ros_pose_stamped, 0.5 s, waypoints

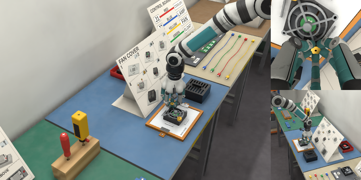R 567 309 53, 0 -1 -100, 100 -7 0, 14, tips 0 -15 146, 15 -5 146, 9 12 145, -9 11 146, -15 -4 146. Base. Camera -206 1064 922, 66 -46 -59, -58 -81 -1
pose: {position: {x: 0.5672, y: 0.3093, z: 0.0531}, orientation: {x: 0.731, y: 0.682, z: -0.001, w: 0.003}}
gripper: {position: 0.0138}
thumb: {thumb_x: 0.0000, thumb_y: -0.0153, thumb_z: 0.1456}
index: {index_x: 0.0151, index_y: -0.0046, index_z: 0.1455}
middle: {middle_x: 0.0086, middle_y: 0.0120, middle_z: 0.1452}
ring: {ring_x: -0.0092, ring_y: 0.0113, ring_z: 0.1456}
little: {little_x: -0.0146, little_y: -0.0044, little_z: 0.1455}
base: {forward: 0.0000, left: 0.0000, turn_left: 0.000}

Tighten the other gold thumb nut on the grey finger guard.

pose: {position: {x: 0.5672, y: 0.3105, z: 0.0539}, orientation: {x: 0.973, y: 0.229, z: 0.000, w: 0.001}}
gripper: {position: 0.0000}
thumb: {thumb_x: 0.0000, thumb_y: -0.0014, thumb_z: 0.1380}
index: {index_x: -0.0038, index_y: 0.0005, index_z: 0.1335}
middle: {middle_x: -0.0027, middle_y: -0.0014, middle_z: 0.1343}
ring: {ring_x: 0.0037, ring_y: -0.0016, ring_z: 0.1346}
little: {little_x: 0.0054, little_y: -0.0024, little_z: 0.1335}
base: {forward: 0.0001, left: -0.0001, turn_left: 0.000}
